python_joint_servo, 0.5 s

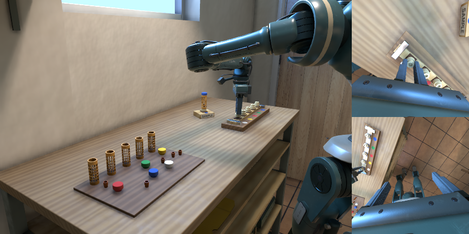R joints 115 35 -86 103 -65 103 -108, 399 -121 377, 0 0 -100, 0 -100 0, 110. L joints 63 59 -78 109 -107 84 -51, 419 270 72, 0 0 -100, 98 -18 0, 18. Torso joints 479. Base. Camera -690 648 392, 95 -9 -29, -10 -100 0
right.servo_j([2.014, 0.611, -1.501, 1.794, -1.135, 1.795, -1.893])
right.gripper.move(0.110)
left.servo_j([1.094, 1.024, -1.353, 1.898, -1.868, 1.465, -0.888])
left.gripper.move(0.018)
torso.move(0.479)
base.move(0.000, 0.000, 0.000)

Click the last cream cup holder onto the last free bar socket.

right.servo_j([2.012, 0.605, -1.503, 1.783, -1.137, 1.796, -1.899])
left.servo_j([1.063, 1.009, -1.370, 1.865, -1.896, 1.425, -0.898])
left.gripper.move(0.015)
